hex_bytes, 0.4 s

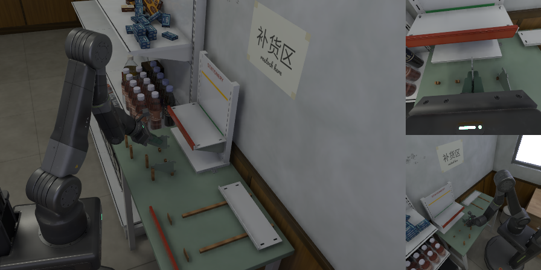R -128 945 1156, 68 66 31, 41 0 -91, 2. Base. Camera 1884, 4 62 79, 100 -6 0

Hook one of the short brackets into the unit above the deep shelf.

BA35716657F88137F6FF8800800800
